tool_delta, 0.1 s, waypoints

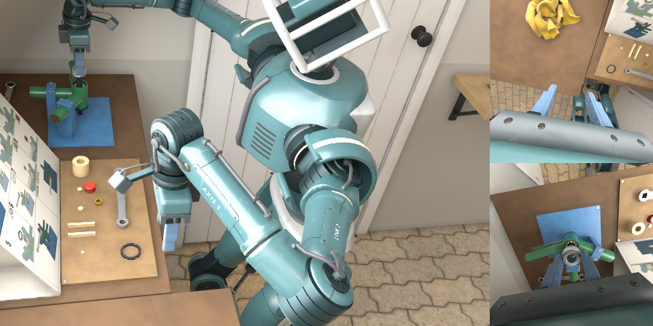R -296 866 1326, 1 100 0, 31 0 -95, 33. L -15 747 684, 0 100 0, -24 0 97, 56. Base. Camera 1040, 10 64 76, 99 -16 0

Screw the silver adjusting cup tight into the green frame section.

R500500516500500500468 L499500500500500501500 B501501500
